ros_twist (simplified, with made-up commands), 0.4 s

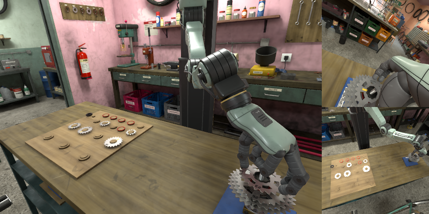R 773 315 151, -2 2 -100, 54 84 1, 69, tips 20 14 149, 30 100 150, 8 105 150, -14 52 67. Base. Camera 1150 226 450, -86 -36 -37, -37 93 -5

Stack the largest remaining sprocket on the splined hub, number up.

twist: {linear: {x: 0.000, y: -0.001, z: -0.008}, angular: {x: 0.00, y: 0.00, z: 0.00}}
gripper: {position: 0.055}
thumb: {thumb_x: 0.000, thumb_y: 0.000, thumb_z: 0.000}
index: {index_x: 0.000, index_y: 0.000, index_z: 0.000}
middle: {middle_x: 0.000, middle_y: 0.000, middle_z: 0.000}
ring: {ring_x: 0.000, ring_y: 0.000, ring_z: 0.000}
cmd_vel: {linear: {x: 0.000, y: 0.000}, angular: {z: 0.000}}
